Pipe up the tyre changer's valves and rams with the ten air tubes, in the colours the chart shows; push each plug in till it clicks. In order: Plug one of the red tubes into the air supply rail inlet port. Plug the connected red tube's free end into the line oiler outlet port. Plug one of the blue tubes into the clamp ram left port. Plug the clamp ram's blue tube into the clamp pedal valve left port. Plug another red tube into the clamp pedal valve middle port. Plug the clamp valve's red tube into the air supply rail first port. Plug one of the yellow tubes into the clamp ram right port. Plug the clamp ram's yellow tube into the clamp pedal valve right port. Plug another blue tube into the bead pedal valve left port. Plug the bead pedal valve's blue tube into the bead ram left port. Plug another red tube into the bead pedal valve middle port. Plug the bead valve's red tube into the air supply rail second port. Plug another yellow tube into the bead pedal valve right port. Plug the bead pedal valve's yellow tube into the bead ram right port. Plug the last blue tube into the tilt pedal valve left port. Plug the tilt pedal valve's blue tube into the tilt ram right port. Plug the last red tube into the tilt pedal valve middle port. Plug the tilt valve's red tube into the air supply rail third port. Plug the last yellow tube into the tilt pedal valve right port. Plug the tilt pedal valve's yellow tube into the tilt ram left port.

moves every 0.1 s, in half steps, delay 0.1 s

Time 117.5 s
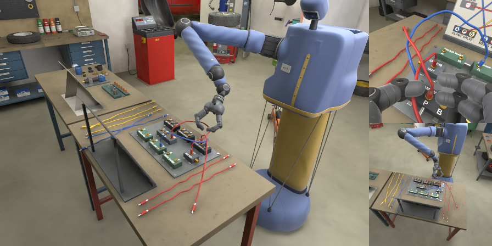C531 R529679530459559431412493546015t500480658i515519660m485518660e504574672

R509414512523510478500e518428491
R507398513524514473500e528404489
R510382506523520469500e537388484
R512370497520528466500e542390479
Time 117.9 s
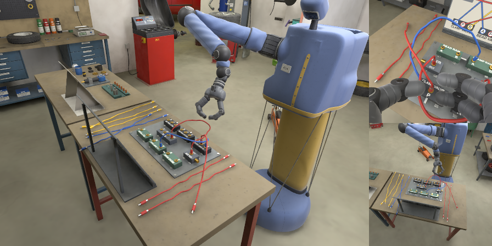C531 R530661533466575443414500550015t500480658i515519660m485518660e508556670

R516378473517540461500e541402451
R525406442516554457500
R533438416514566455500
R537460400512572458500
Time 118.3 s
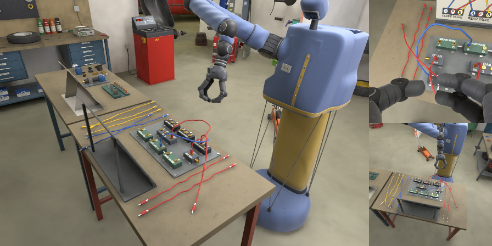C531 R533638528476589461433514573015t500480658i515519660m485518660e517535659

R538476398511574462500e528482355
R540486403513572468500e535482361
R538492412512564474500e547474375
R530494431508550482500e540482403
